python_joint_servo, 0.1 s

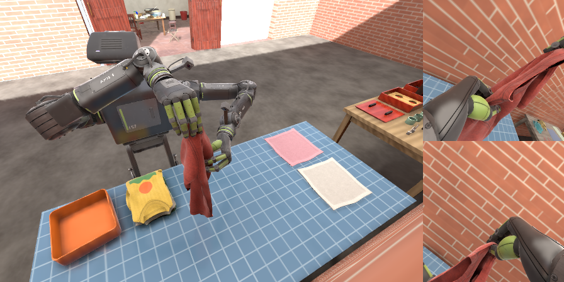R joints 119 3 -72 82 49 -87 67, 532 100 1313, 57 10 -82, 81 14 57, 0, tips 15 39 125, 22 50 126, 5 47 126, -13 47 122, -27 49 109. L joints 88 72 -85 122 60 -14 116, 498 129 1137, 16 -97 -17, -99 -17 0, 1, tips 15 -35 125, 21 -52 126, 3 -51 126, -12 -48 122, -28 -49 109. Torso joints 382. Base. Camera 872 -21 1607, -66 32 -68, 43 90 0
right.servo_j([2.075, 0.060, -1.261, 1.438, 0.850, -1.510, 1.167])
right.gripper.move(0.000)
right.move_thumb(0.015, 0.039, 0.125)
right.move_index(0.022, 0.050, 0.126)
right.move_middle(0.005, 0.047, 0.126)
right.move_ring(-0.013, 0.047, 0.122)
right.move_little(-0.027, 0.049, 0.109)
left.servo_j([1.543, 1.249, -1.478, 2.123, 1.051, -0.238, 2.019])
left.gripper.move(0.001)
left.move_thumb(0.015, -0.035, 0.125)
left.move_index(0.021, -0.052, 0.126)
left.move_middle(0.003, -0.051, 0.126)
left.move_ring(-0.012, -0.048, 0.122)
left.move_little(-0.028, -0.049, 0.109)
torso.move(0.382)
base.move(0.000, 0.000, 0.000)

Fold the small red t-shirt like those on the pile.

right.move_thumb(0.019, 0.072, 0.109)
right.move_index(0.019, 0.031, 0.116)
right.move_middle(0.005, 0.038, 0.120)
right.move_little(-0.028, 0.050, 0.109)
left.servo_j([1.544, 1.249, -1.479, 2.123, 1.053, -0.239, 2.018])
left.gripper.move(0.000)
left.move_thumb(0.019, -0.071, 0.109)
left.move_index(0.019, -0.031, 0.117)
left.move_middle(0.004, -0.041, 0.121)
left.move_ring(-0.012, -0.047, 0.121)
